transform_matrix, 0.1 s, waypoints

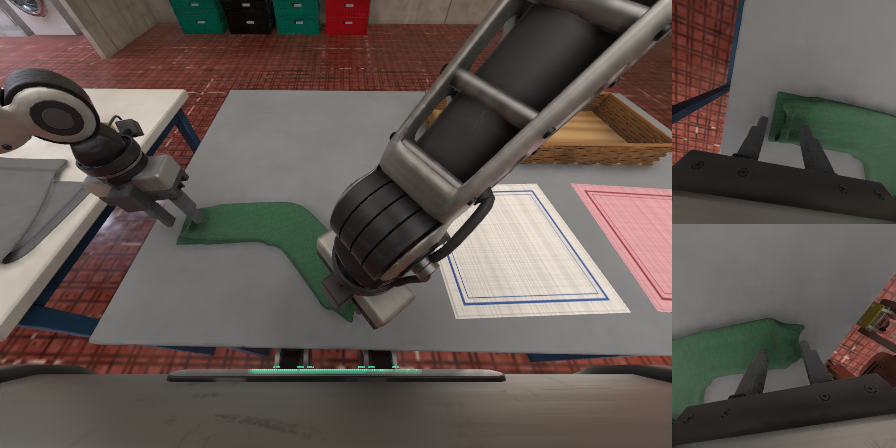R 216 -22 834, 8 6 -99, -79 -60 -10, 44. L 354 286 835, 1 -9 -100, 8 -99 9, 44. Base. Head 0 56. Camera 111 0 1172, 56 0 -83, 0 -100 0
right matrix: 0.606 -0.791 0.082 0.216 -0.795 -0.604 0.058 -0.022 0.003 -0.100 -0.995 0.834; gripper: 0.044
left matrix: 0.997 0.081 0.011 0.354 0.081 -0.993 -0.089 0.286 0.004 0.089 -0.996 0.835; gripper: 0.044
base: 0.000 0.000 0.000
head: 0.000 0.977

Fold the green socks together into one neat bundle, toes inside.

right matrix: 0.606 -0.792 0.073 0.216 -0.795 -0.604 0.055 -0.022 0.000 -0.091 -0.996 0.831; gripper: 0.043
left matrix: 0.997 0.080 0.009 0.353 0.081 -0.993 -0.086 0.285 0.002 0.086 -0.996 0.832
head: 0.000 0.975
